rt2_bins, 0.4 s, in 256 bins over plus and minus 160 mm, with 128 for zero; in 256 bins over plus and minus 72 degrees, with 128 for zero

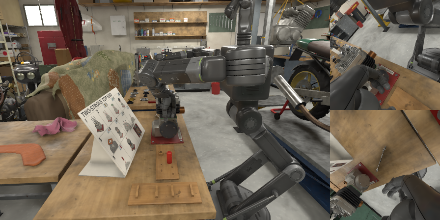R 411 -303 263, -26 97 0, 2 1 -100, 66, tips 15 6 124, 24 87 125, 6 88 126, -10 40 66, -21 39 59. L 375 266 203, 0 0 -100, 40 92 -1, 33, tips 15 -23 125, 23 -71 125, 6 -71 125, -10 -40 66, -22 -39 59. Base. Camera 364 1035 499, 3 -94 -33, -100 -3 -2

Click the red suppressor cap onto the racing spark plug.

0 128 128 128 128 128 128 79 128 128 128 128 128 128 128 128 128 128 128 128 128 128 128 127 151 64 128 128 145 166 128 128 128 128 128 128 128 128 128 128 128 128 128 128 128 128 128 128
